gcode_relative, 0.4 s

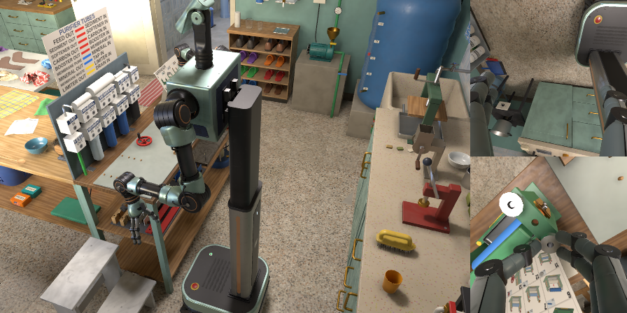R 481 -639 232, 0 0 -100, 56 83 0, 18, tips 0 -18 145, 12 16 146, -12 17 147. L 223 312 77, -36 17 -92, -5 -99 -16, 126, tips 0 75 145, 12 -74 147, -12 -74 147. Base. Camera -485 1157 1293, 27 -74 -62, -94 -34 -1

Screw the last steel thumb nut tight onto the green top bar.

T1 G91 G1 X0.2 Y1.9 Z0.1 A0.2 B0.2 C-49.2 S15.4
T1 M100 (middle) 0.0 -1.4 0.4
